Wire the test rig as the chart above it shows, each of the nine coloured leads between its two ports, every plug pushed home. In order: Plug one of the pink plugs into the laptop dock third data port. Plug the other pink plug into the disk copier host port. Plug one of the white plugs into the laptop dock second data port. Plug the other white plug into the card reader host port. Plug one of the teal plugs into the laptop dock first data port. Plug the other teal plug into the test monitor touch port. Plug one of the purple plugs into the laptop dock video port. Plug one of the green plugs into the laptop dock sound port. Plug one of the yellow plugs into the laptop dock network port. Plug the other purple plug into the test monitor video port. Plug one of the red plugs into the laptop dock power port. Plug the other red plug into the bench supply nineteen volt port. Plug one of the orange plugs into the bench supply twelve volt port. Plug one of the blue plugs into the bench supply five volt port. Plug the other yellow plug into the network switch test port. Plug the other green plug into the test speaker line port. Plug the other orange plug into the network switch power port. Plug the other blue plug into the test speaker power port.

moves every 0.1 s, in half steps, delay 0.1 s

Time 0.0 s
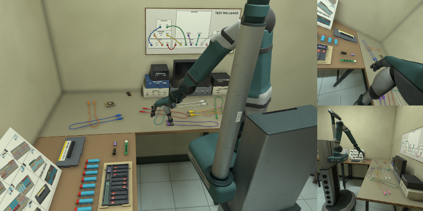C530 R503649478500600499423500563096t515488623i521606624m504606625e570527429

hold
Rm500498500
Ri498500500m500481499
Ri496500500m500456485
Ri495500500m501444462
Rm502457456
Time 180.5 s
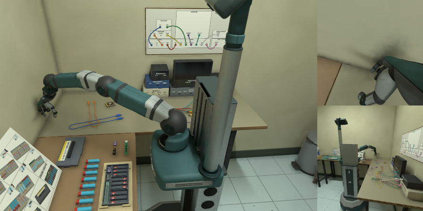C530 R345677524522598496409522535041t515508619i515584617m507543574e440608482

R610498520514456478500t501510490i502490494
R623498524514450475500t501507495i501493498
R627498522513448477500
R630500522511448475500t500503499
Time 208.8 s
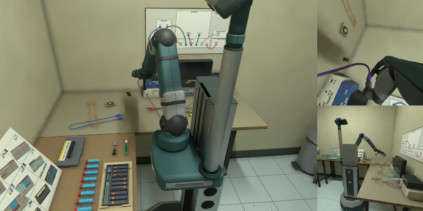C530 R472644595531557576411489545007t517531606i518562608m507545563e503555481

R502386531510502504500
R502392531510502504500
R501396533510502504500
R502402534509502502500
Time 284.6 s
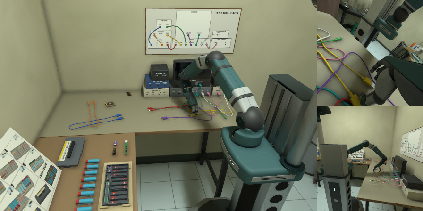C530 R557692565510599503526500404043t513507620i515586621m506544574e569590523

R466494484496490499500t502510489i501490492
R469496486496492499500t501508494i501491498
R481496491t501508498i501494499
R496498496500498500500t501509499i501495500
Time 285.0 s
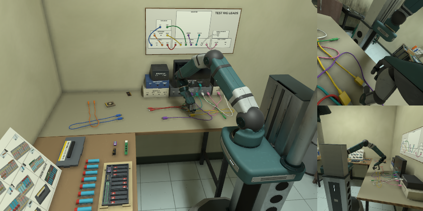C530 R551690562511599501532498405024t516519607i517572608m506544574e566588521

Rt500498499i500499499
Rt500499499i501496499m500500498
Rt501500500i500498500m500500501
Rt500503500m500500501
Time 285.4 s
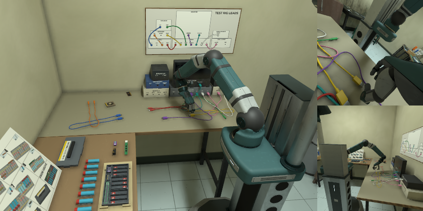C530 R551689561511599501533498406018t517523606i517568607m506544574e565588520

Rt501504501
R504506501500502500500t499501500i500498500
R516520506500504500500t500504499i501494498m500500497
R526536510500506500500t500500499i500499500m500501500
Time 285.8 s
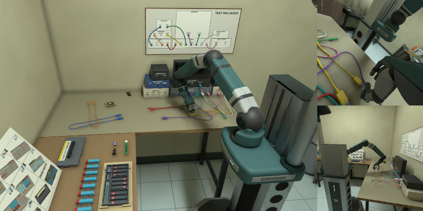C530 R551690561511599501532498405013t517526607i517566608m506543574e566588521

R530546511500508500500t500501500i500501500m500500501
R523546507500506500500m500500502
R513538503
R504526501
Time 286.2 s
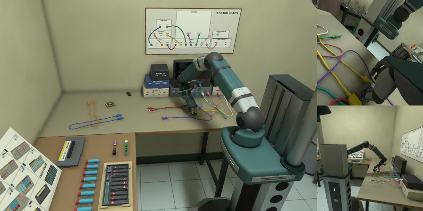C530 R556698563511599501528498404012t517528606i518565607m506543574e568593525

hold
hold
R499500499
R499496499t500504501i500495501
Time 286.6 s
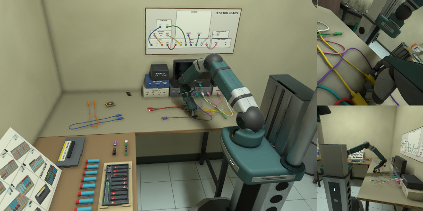C530 R557701563510599501528498404011t517528606i518566607m506543574e568595526

Ri500495500
Rt500504500
Rt501503500i501494500
hold
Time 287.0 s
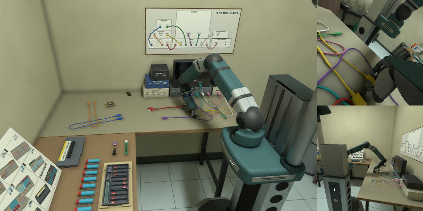C530 R557701563510599501528498404006t517532607i518562608m506543574e568594525

Rt500499500i500499500
Rt500499499i500499498m500500499
Rt500501498i500498497m500500497
hold
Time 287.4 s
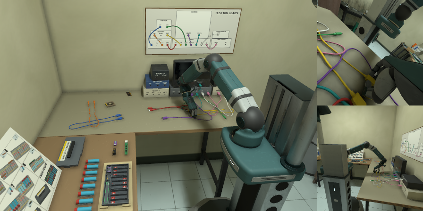C530 R557701563511599501528498404005t517531607i518560608m506543574e568594525

Rt500504498i500497499m500500497
Rt500503499m500500497
Rm500500497
Rm500500497
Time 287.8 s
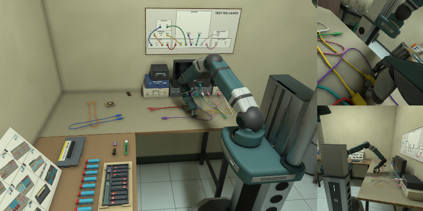C530 R557701563511599501528498404004t518533606i518559607m506544571e568594525

R500496500t500503499i501495498m500500497
R500476500501502499500t501506497i502492496m500500497
R497456500507508495500t501508496i502490495m500500497
R489454504530532484500m500500497
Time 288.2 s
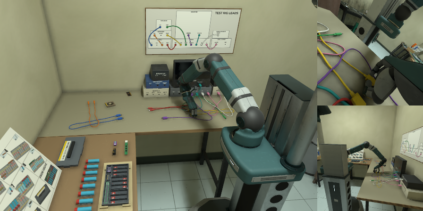C530 R557699563511599501527498404003t518533606i518559608m506544567e568593525

R478464507554560475500t501509496i502489495m500501498
R471474509565582475500m500501498
R468480509564594482500i501490495
R469486510562600491500
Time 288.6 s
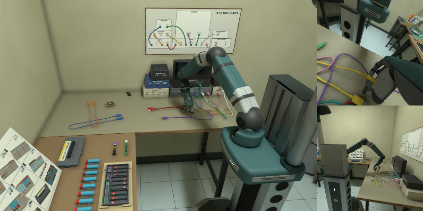C530 R553691565529593524493527404003t518533606i520558608m506544564e568582517

R468488512558604501500
R465490509553606509500
R462494507547608520500
R456500504541608529500
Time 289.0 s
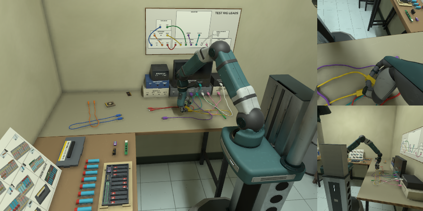C530 R547688567552580529437559450004t518533607i518559608m506545563e569574509

R453502501536608537500
R448506499530606545500
R443510495525604554500
R439516494518600561500
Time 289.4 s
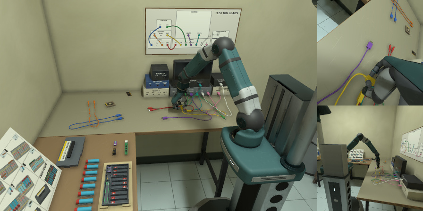C530 R538689567548587510414544525004t518533607i518559608m506545563e570568504

R443518492513594567500
R467526501509580562500
R498534509506564551500
R524536516503540530500
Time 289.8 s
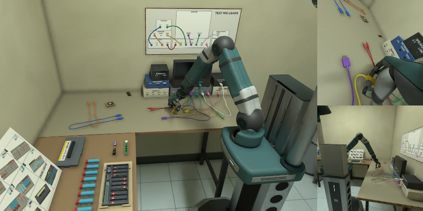C530 R526693567509600500439505579004t518533607i518559608m506545563e569567502

R537532519501522511500
R541526517500512503500
R535518515500508500500
R522510509
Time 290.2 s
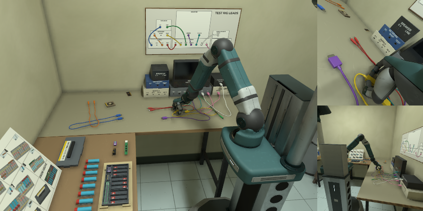C530 R531699570495600501457497590004t518533607i518559608m506545563e570571507

hold
hold
hold
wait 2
R501500501
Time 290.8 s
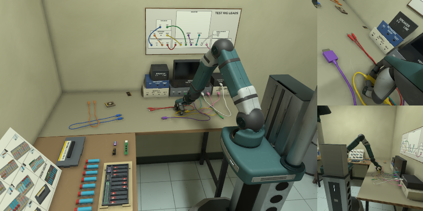C530 R534700571496600501458498591004t518533607i518559608m506545563e571571508

hold
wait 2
R500500500507488493500t500508496i502491495
R500500500512474484500t500506497i502492495
R500500500516462476500t499505497i501493496
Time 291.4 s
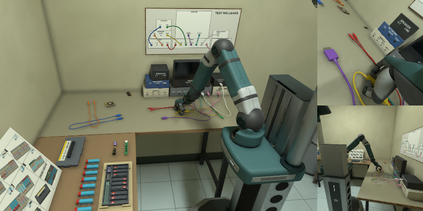C530 R534700571499600504453496588004t518533607i518559608m506545563e571571508

R497502500520456472500t499504498i501494496
R499502499525452472500i501494497
R499502499528452471500
R499500499532454473500t499503498i501495497
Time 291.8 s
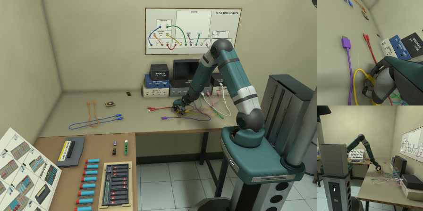C530 R535700572515597521428496569004t518533606i518559608m506545563e570572508

R499500499537456474500
R500502497540458476500
R500502497544462477500t500503499
R500502497547466480500
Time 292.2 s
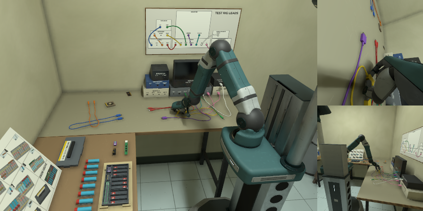C530 R535700573521584550410497542004t517533606i518559608m506545563e568573508

R500502497550470483500i501495498m500500501
R500502497546476487500
R499502499538482491500
R500502500524490494500
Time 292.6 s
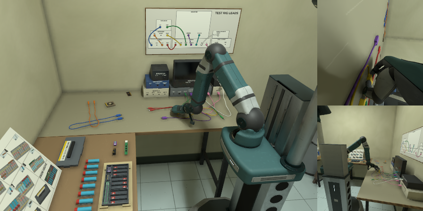C530 R534699574516561578403497523004t518533607i518559608m506545564e565578511

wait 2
R500500500
Rt500505497i501494497m500500501
Rt501510495i502489494
R500496500t501516491i503484490
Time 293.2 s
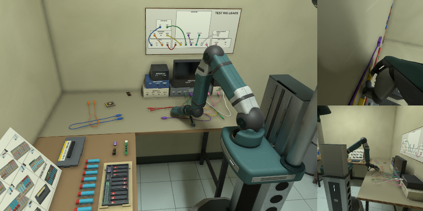C530 R534699574515555582402497520004t518533607i518559608m506545564e563581513

R500478500t501517491m500500499
R493456502i503483490
R471446515497498500500t502517490m500500498
R444448528494496500500
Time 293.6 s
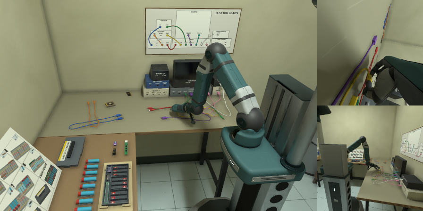C530 R533693574515555582402497519004t517533607i519558608m506545564e565577511

R423458539492494501500
R408466544490494502500
R402470547490494502500
R402472544490494502500
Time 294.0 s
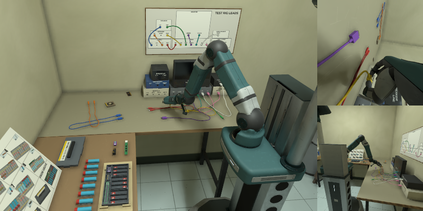C530 R517685583511560579401497516004t517533607i519558608m506545563e564573506

R416474538492496501500
R432478528493496502500
R461488514
R483494504
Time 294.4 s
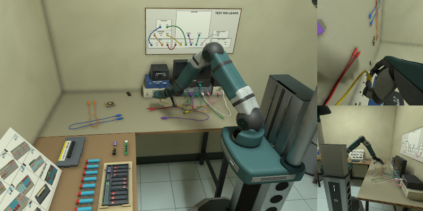C530 R502681590508564576401498513004t517533607i519558608m506545563e560575506

hold
hold
hold
hold
B497500500
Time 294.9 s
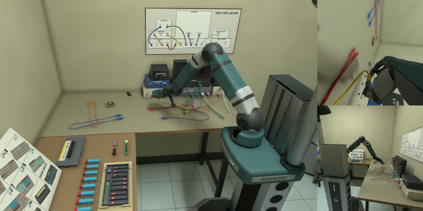C530 R501680590508564576401497513004t517533607i519558608m506545563e560576506

B490500500
Rt504518490 B478500500
B465500500
B454500500
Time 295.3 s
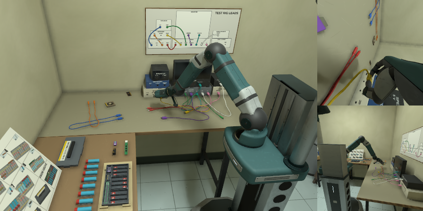C530 R506681591508564576401498513004t517533607i519558608m506545563e563576506

B445500501
B438500501
B433500501
B431500501
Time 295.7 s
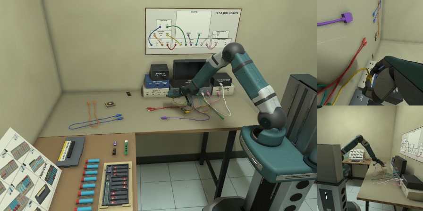C530 R529680593508564576401497512004t518533607i519558608m506545563e585576508

B431500501
B434500501
B438500501
B445500501
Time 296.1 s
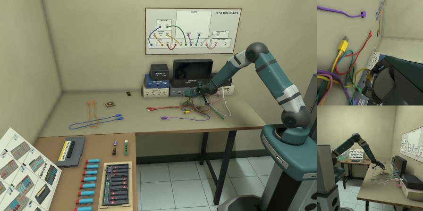C530 R557680596508564576401497512004t518533607i519558608m506545563e612576511

B453500500
B464500500
B476500500
B489500500
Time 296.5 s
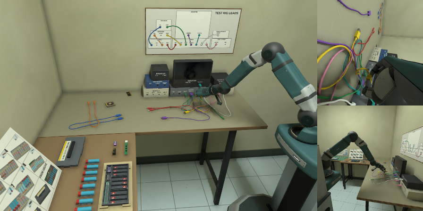C530 R574680597507564576401497512004t518533607i519558608m506545563e632576513

hold
hold
hold
hold
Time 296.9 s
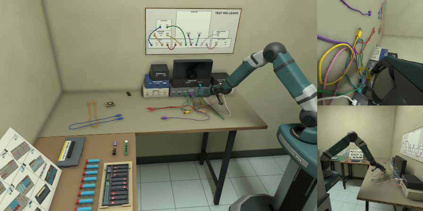C530 R576680597508564576401497512004t518533607i519558608m506545563e635576513

R476500506499500501500
R450498514496498504500
R423498523495498506500
R408498531493498507500
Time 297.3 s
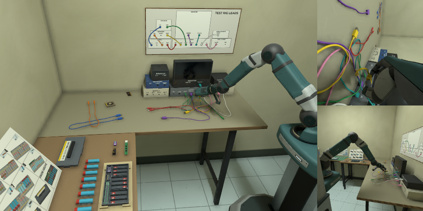C530 R569680600506566575401496511004t518533607i519558608m506545563e633577514

R403502534493498507500
R407506538493500507500
R424514547495500506500
R440522553497502503500
